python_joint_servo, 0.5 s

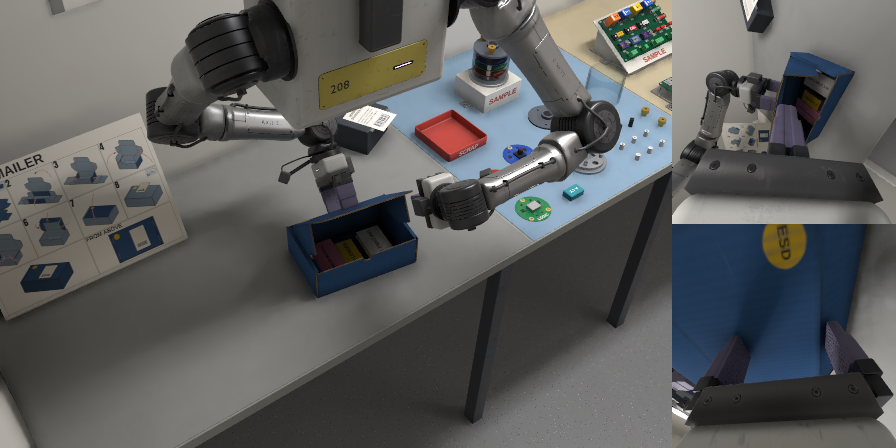R joints -45 9 -70 91 -89 -73 11, -68 23 933, 71 -6 -70, -70 6 -71, 94. L joints 28 33 -81 123 86 -101 -4, 115 101 1060, -80 7 -59, 59 -6 -81, 0. Torso joints 599. Base. Camera 1056 -610 2151, -62 34 -70, 50 87 -2
right.servo_j([-0.786, 0.163, -1.222, 1.595, -1.557, -1.277, 0.197])
right.gripper.move(0.094)
left.servo_j([0.492, 0.572, -1.417, 2.143, 1.509, -1.771, -0.070])
left.gripper.move(0.000)
torso.move(0.599)
base.move(0.000, 0.000, 0.000)

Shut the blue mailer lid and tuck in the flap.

right.servo_j([-0.786, 0.162, -1.219, 1.596, -1.550, -1.274, 0.192])
left.servo_j([0.543, 0.405, -1.515, 2.069, 1.527, -1.699, 0.040])
